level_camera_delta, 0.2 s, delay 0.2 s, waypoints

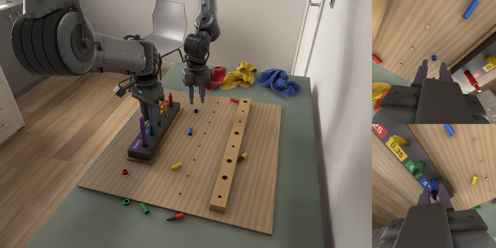R -120 518 745, 1 100 0, 75 -1 -66, 24. L 31 559 927, 1 100 0, -98 0 -22, 31. Base. Camera 1426, -1 59 81, 100 1 0

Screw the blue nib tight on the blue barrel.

R500500500500399501500 L500500499 B500500500
